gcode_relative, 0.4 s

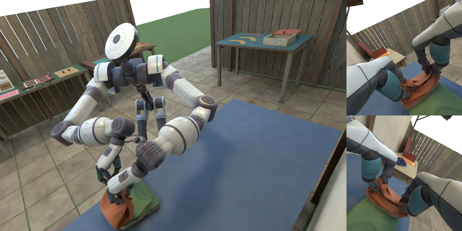R 808 13 160, 23 -5 -97, 75 -63 21, 0, tips 14 45 153, 29 59 154, 6 66 156. L 891 79 160, 1 -24 -97, -49 84 -21, 0, tips 24 -41 154, 29 -62 155, 7 -59 154. Base. Camera 1312 416 828, -82 -12 -56, -4 99 -15

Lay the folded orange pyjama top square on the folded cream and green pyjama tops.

T1 G91 G1 X-12.6 Y14.9 Z-15.2 A-1.4 B-1.0 C0.0 S0.0
T2 G91 G1 X-11.8 Y15.1 Z-15.7 A-1.6 B-1.1 C0.3 S0.0
